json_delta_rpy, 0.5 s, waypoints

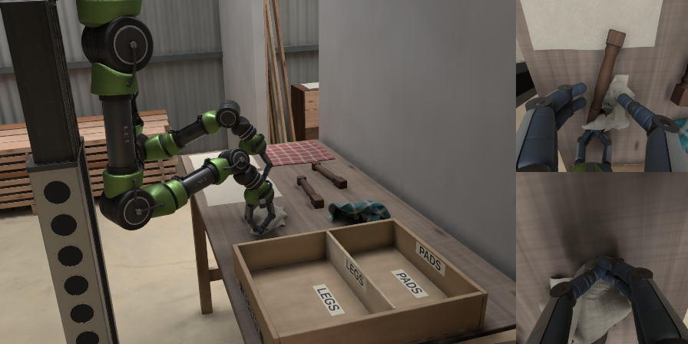R 423 -75 16, 0 0 -100, -100 4 0, 0, tips 0 -3 145, 12 3 146, -12 5 146. L 452 102 111, 0 0 -100, 99 -15 0, 44, tips 0 32 146, 12 -30 147, -12 -30 147. Base. Camera 100 -1339 685, 23 91 -35, 96 -26 -4

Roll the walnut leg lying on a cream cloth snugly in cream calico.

{"right": {"position": {"x": -1.5, "y": -1.4, "z": -4.7}, "rotation": {"roll": -0.1, "pitch": 0.3, "yaw": 0.0}, "thumb": {"thumb_x": 0.0, "thumb_y": 2.7, "thumb_z": -1.0}, "index": {"index_x": 0.0, "index_y": -2.6, "index_z": -0.8}, "middle": {"middle_x": 0.0, "middle_y": -2.0, "middle_z": -0.6}}, "left": {"position": {"x": 0.0, "y": -23.0, "z": -63.3}, "rotation": {"roll": -0.3, "pitch": 0.0, "yaw": -6.4}, "grip": 0.36, "thumb": {"thumb_x": 0.0, "thumb_y": 0.5, "thumb_z": -0.1}, "index": {"index_x": 0.0, "index_y": -0.1, "index_z": -0.1}, "middle": {"middle_x": 0.0, "middle_y": -0.1, "middle_z": 0.3}}, "base": {"forward": 0.2, "left": -0.2, "turn_left": 0.0}}
